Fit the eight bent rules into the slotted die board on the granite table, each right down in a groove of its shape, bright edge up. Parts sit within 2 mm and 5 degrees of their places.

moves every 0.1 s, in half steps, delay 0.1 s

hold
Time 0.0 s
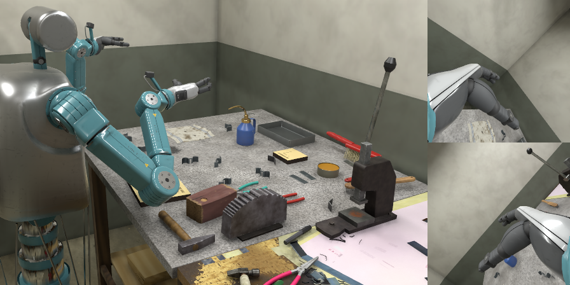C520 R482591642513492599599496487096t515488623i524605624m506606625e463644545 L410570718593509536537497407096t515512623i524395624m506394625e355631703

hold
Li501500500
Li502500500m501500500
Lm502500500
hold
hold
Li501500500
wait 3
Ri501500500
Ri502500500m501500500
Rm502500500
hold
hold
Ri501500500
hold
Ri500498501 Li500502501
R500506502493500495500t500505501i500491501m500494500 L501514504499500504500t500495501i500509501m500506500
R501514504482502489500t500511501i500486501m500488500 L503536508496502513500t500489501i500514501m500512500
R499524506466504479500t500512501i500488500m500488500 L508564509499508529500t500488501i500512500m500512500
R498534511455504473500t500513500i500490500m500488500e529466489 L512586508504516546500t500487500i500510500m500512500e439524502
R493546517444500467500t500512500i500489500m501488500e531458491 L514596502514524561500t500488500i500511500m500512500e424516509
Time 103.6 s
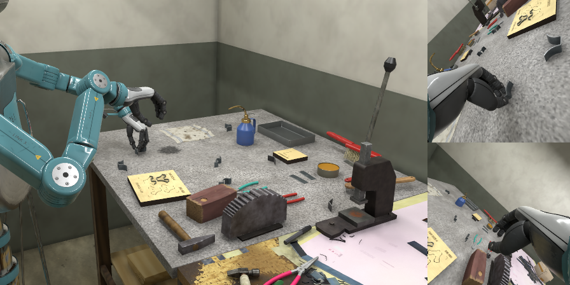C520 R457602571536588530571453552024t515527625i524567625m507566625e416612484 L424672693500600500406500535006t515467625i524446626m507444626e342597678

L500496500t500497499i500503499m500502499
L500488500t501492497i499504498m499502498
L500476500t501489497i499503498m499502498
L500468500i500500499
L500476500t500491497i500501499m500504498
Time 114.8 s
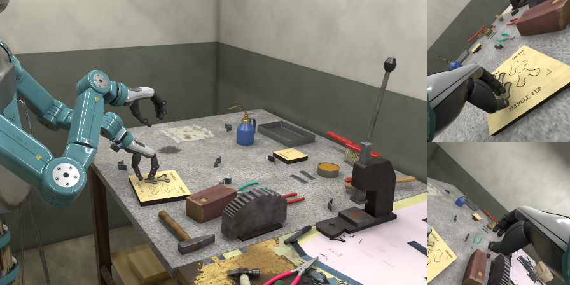C520 R457602571536588530571453552024t515527625i524567625m507566625e416612484 L443666616506600498407505464024t515476624i522438625m507436625e357625649

L494424499505500467500t500498500i501496500e476494524
L492440499505498457500t500496500i501499501e459500521
L494462499504498453500
L494480499505500459500
L496490499505500469500
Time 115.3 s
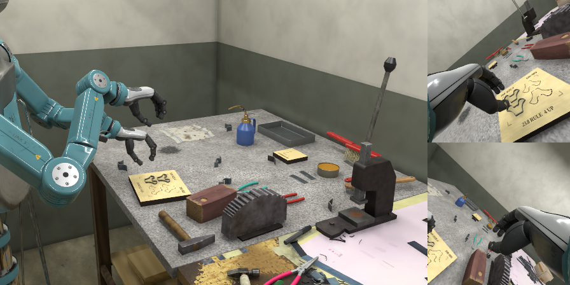C520 R457602571536588530571453552024t515527625i524567625m507566625e416612484 L443652616540592502415538464025t515473624i523434625m507434625e347626654

L498498498501500484500
L500500498501500494500
L500500500
L500500500500500500500
hold
L500500500 B501498503
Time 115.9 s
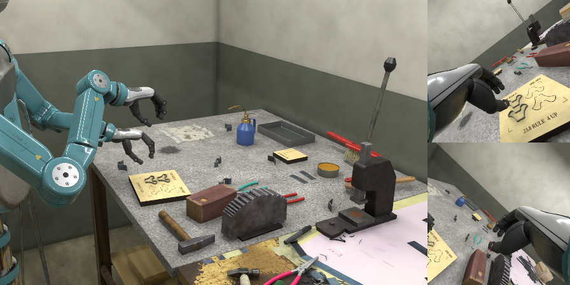C520 R457602571536588530571453552024t515527625i524567625m507566625e416612484 L443651616546588503418544464025t515473624i523434625m507434625e345627653

B503495512
B505490524
B507484537
B510479549
B512476559
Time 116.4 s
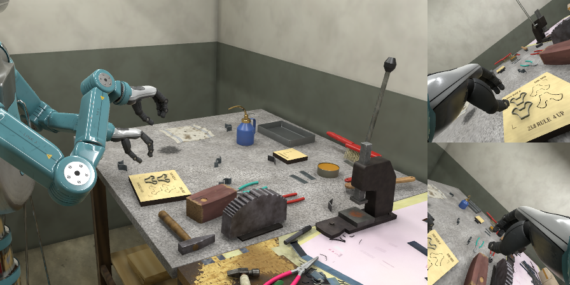C520 R459602577534588532567453558024t515527625i524567625m507566625e428612487 L441651620546588507421544457025t515473624i523434625m507434625e338627648

B513473566
B515471571
B516470574
B516470575
B515471574
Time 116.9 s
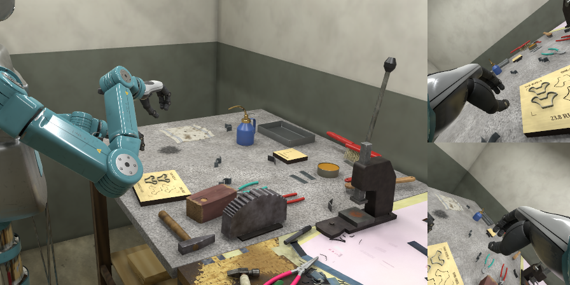C520 R459602596524588540549453573024t515527625i524567625m507566625e453612503 L431651634543589519435544438025t515473624i523434625m507434625e324626634

B515472570
B513474564
B511477555
B509482545
B507487534
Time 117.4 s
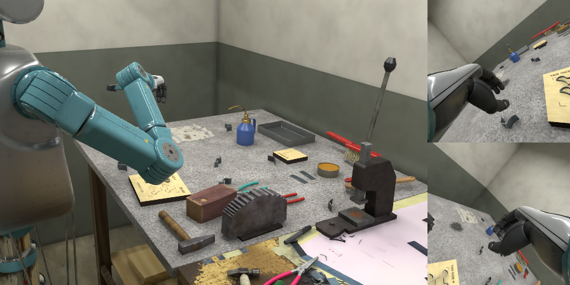C520 R455602614514588545530453583024t515527625i524567625m507566625e471612520 L419651643537589528452544425025t515473624i523434625m507434625e315627619

B504491521
B501496509
B499497508
B498492517
B497486531
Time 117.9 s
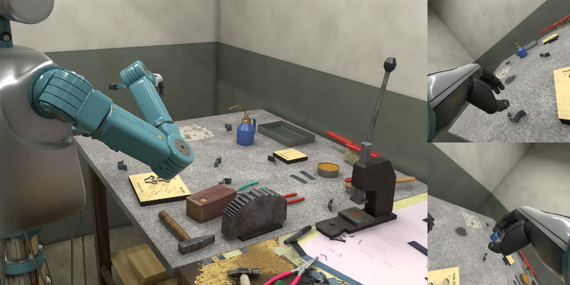C520 R453602619511588546524453585024t515527625i524567625m507566625e474612525 L414651645535588531457544421025t515473624i523434625m507434625e313627613

B496480544
B496475554
B495471563
B494469569
B494467573
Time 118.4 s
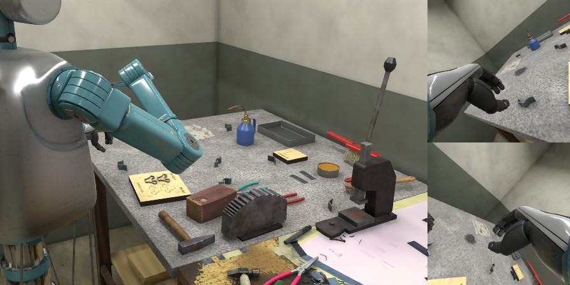C520 R442602624502588547508453588024t515527625i524567625m507566625e481612537 L399651643528589537473544415025t515473624i523434625m507434625e305627590

B495466575
B495466575
B494468572
B494470566
B495473559
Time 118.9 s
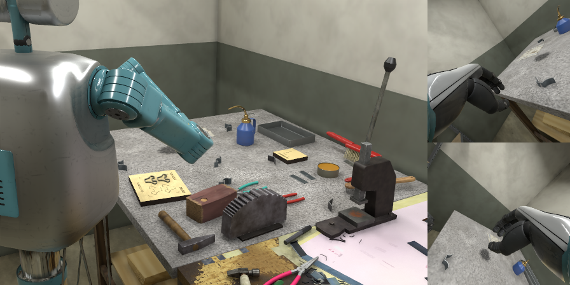C520 R425602628489588545483453587024t515527625i524567625m507566625e487612555 L379651634517589543497544410025t515473624i523434625m507434625e303627558

B496478550
B497483539
B498488526
B499494513
hold
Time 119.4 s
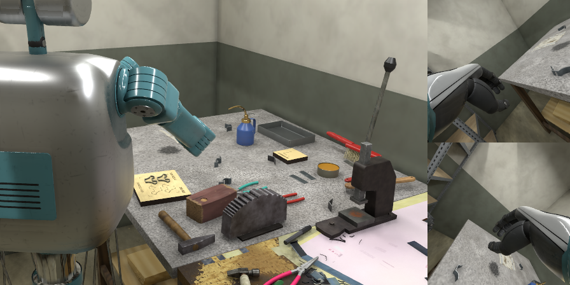C520 R416602628482588543470453583024t515527625i524567625m507566625e488612564 L369651627510588545511544411025t515473624i523434625m507434625e305627543

hold
hold
hold
R504502499
R518514501497498496500
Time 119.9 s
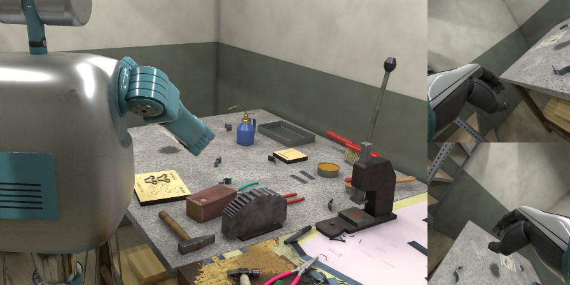C520 R416602628482588543470453583024t515527625i524567625m507566625e488612564 L369651627510589545511544411025t515473624i523434625m507434625e305627543

R539528502492494491500
R569540503488492486500
R594544505485490482500
R608546504480486479500
R614546505478486477500
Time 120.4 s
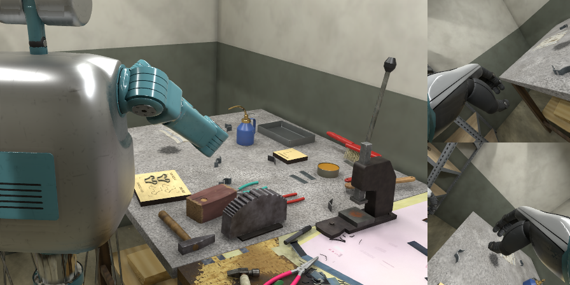C520 R432611628489594534460465585024t515527625i524567625m507566625e503609557 L369651627510588545511544411025t515473624i523434625m507434625e305627543

R618546505476486476500
R618548505474484476500
R619548507474484478500
R619548507472486478500
R617550507470486479500
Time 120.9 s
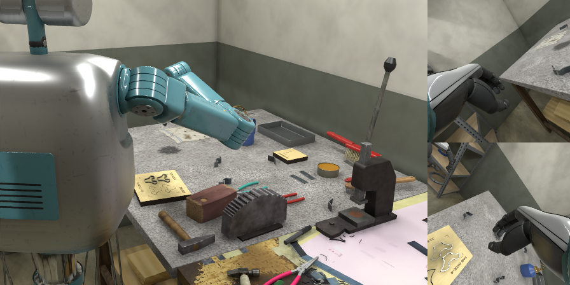C520 R463624628506599511444494583024t515527625i524567625m507566625e517599549 L369651627510588545511544411025t515473624i523434625m507434625e305627543

R614554505470486481500
R612560506471486483500
R610564506469486483500
R607572507469486483500
R598580504471486485500
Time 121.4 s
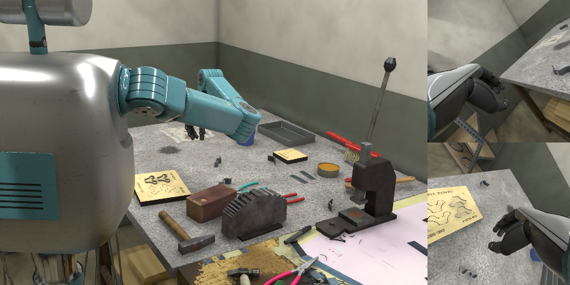C520 R494639628521597486435525572024t515527625i524567625m507566625e517595552 L369651627510588545511544411025t515473624i523434625m507434625e305627543

R580590503478490489500
R557592503485494492500
R531582503491496493500
R512564502
R502536502
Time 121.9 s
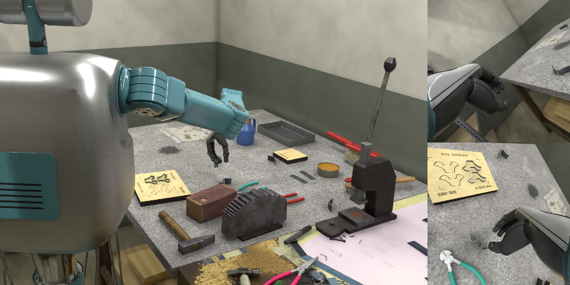C520 R510660628529592472433540562024t515527625i524567625m507566625e509598559 L369651627510589545511544411025t515473624i523434625m507434625e305627543

hold
hold
hold
R495480497502502500500
R491460493506504501500
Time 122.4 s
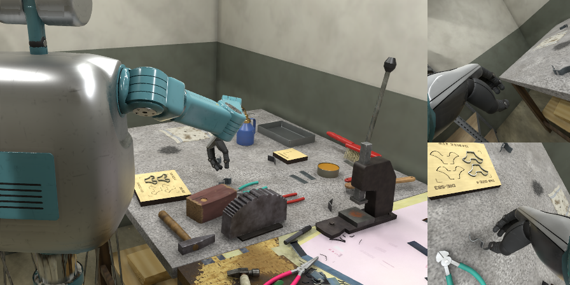C520 R509662628530591473433540563024t515527625i524567625m507566625e509599559 L369651627510589545511544411025t515473624i523434625m507434625e305627543

R475452482519512503500
R457456473529518505500
R439460461538524508500e565498406
R428466455545528513500
R421472450547530516500
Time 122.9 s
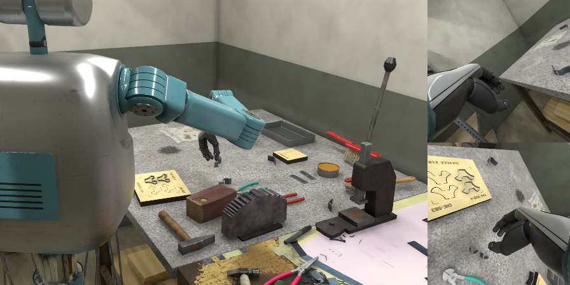C520 R497651622523597495445518581024t515527625i524567625m507566625e524599539 L369651627510589545511544411025t515473624i523434625m507434625e305627543

R418476449548532520500
R417478449546532523500
R415482451547530525500
R421484454543528525500
R430484459538526524500e463574433
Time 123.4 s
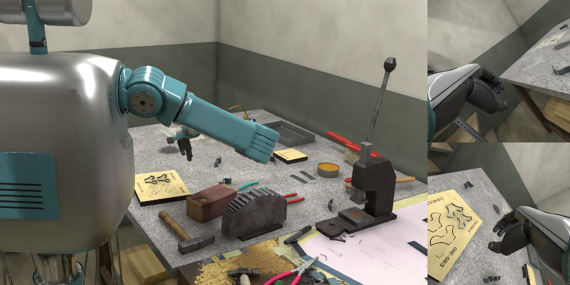C520 R475646611508595531470473591024t515527625i524567625m507566625e527604518 L369651627510589545511544411025t515473624i523434625m507434625e305627543

R446486468530522521500
R460490476523516516500
R477496486514510510500
hold
hold
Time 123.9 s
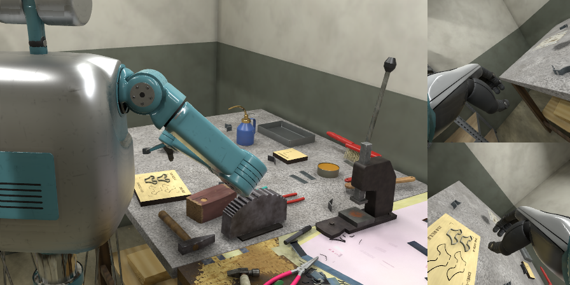C520 R466643606502588547485454587024t515527625i524567625m507566625e518616508 L369651627510589545511544411025t515473624i523434625m507434625e305626543

R500500502
hold
B500501499
B502503494
B504506485
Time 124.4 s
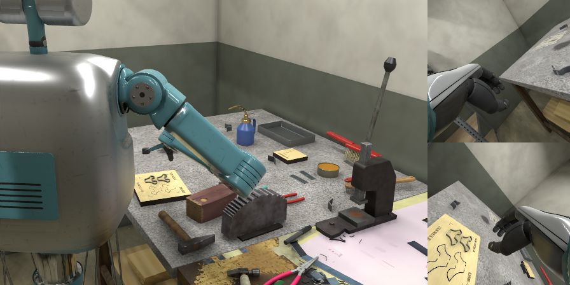C520 R466643606502588547486454588024t515527625i524567625m507566625e518616508 L369651627511588545510544411025t515473624i523434625m507434625e305626544

B506509475
B508513466
B510516458
B512519451
B514522443
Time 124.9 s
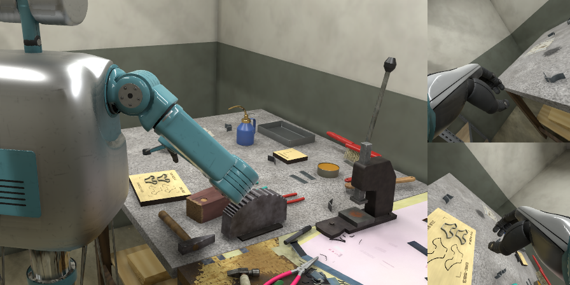C520 R472643601508588546498454589024t515527625i524567625m507566625e511616497 L379651636517588544498544410025t515473624i523434625m507434625e304626562

B516524437
B517526431
B518528427
B520529423
B521530421
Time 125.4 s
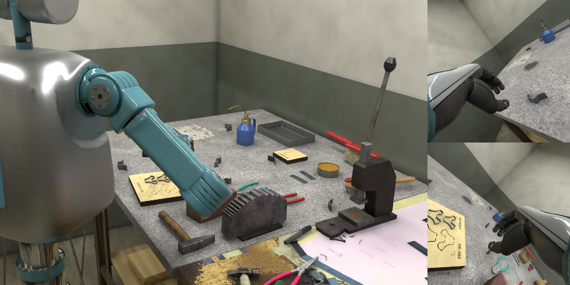C520 R483643590520588542521454586024t515527625i524567625m507566625e492616479 L402651648527588538475544414025t515473624i523434625m507434625e310626597

B521530419
B520530419
B520530420
B520529422
B519528425
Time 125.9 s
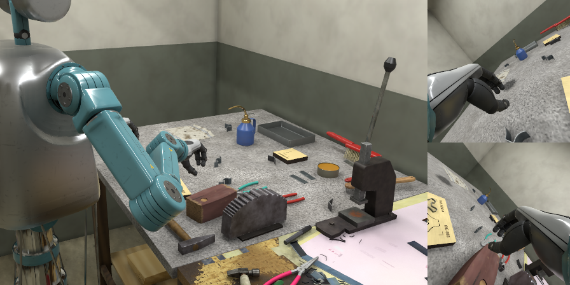C520 R490643575532588534546454576024t515527625i524567625m507566625e466616466 L431651654537588528450544426025t515473624i523434625m507434625e328626633

B518527429
B516525435
B515522441
B513520447
B511517455
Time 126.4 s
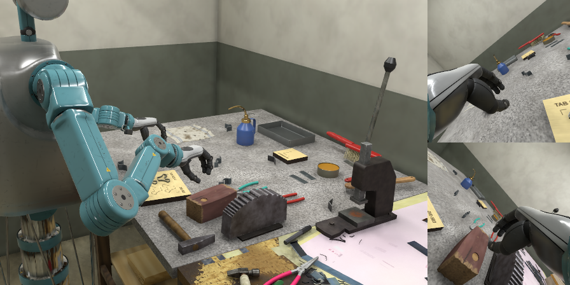C520 R493643561539588526563454562024t515527625i524567625m507566625e444616462 L455651653543589518434544440025t515473624i523434625m507434625e349626656

B509514463
B506511472
B504507481
B502504491
B500502495
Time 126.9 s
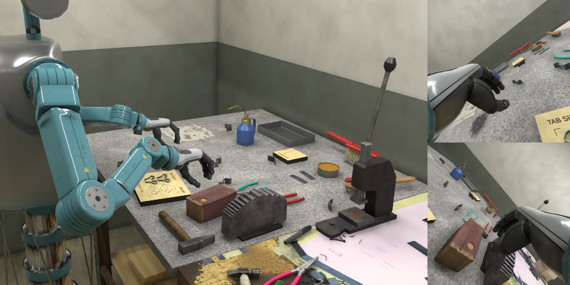C520 R493643556541588522569454556024t515527625i524567625m507566625e434616461 L463651651544589514428544446025t515473624i523434625m507434625e359626664

B498504491
B496507482
B494512472
B492516462
B490519454
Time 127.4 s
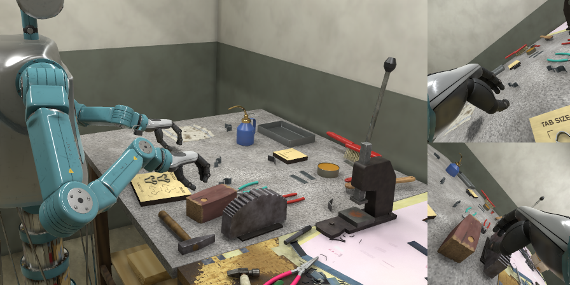C520 R488643549543588518573454550024t515527625i524567625m507566625e422616460 L466651646545589510424544452025t515473624i523434625m507434625e363626668

B488522446
B487525440
B486528434
B486530429
B485531424
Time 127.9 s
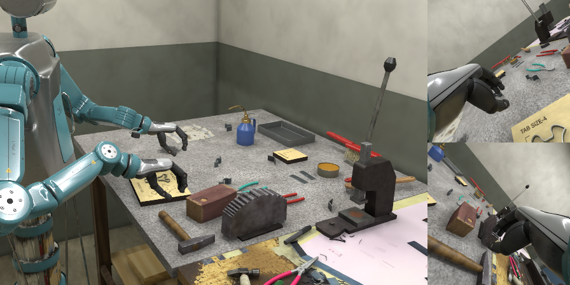C520 R470643532546588508583454532024t515527625i524567625m507566625e385616461 L471651631547589499415544471025t515473624i523434625m507434625e376626677

B484532422
B484533420
B484534419
B484534419
B484533421
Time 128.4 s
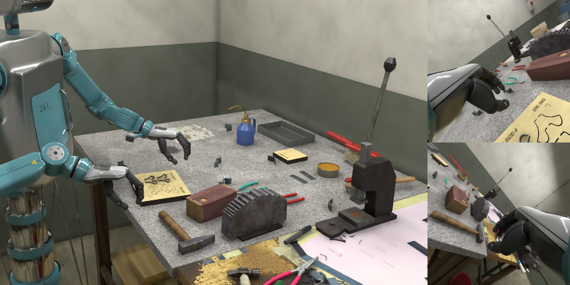C520 R442643517546588494589454506024t515527625i524567625m507566625e339616475 L473651611544589485410544498025t515473624i523434625m507434625e396626684

B485532424
B486530428
B486528432
B487525438
B488523445
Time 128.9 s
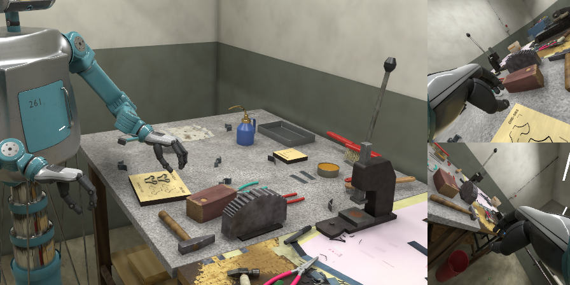C520 R414643512543588481587454482024t515527625i524567625m507566625e304616498 L469651594539589474413544522025t515473624i523434625m507434625e414626684

B490520452
B492516460
B493512469
B495509478
B497505488
